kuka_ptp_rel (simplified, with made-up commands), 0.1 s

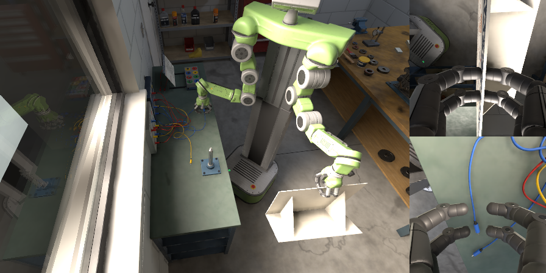R joints 61 -23 6 122 129 132 121, 180 -400 79, -4 -3 -100, 63 -78 0, 23, tips 19 -19 130, 18 19 131, -18 19 131, -18 -19 131. L joints 46 -19 89 45 114 155 -66, 365 493 280, 0 1 -100, 70 72 1, 0, tips 18 13 129, 18 -2 128, -18 -2 129, -18 13 129. Torso joints 807. Base. Camera 1071 376 1250, -48 -41 -78, -64 77 -1

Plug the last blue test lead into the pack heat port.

R: PTP_REL {A1 4.92, A2 1.17, A3 0.69, A4 -1.52, A5 -0.07, A6 1.26, A7 -5.19}
R: GRIP(22.5)
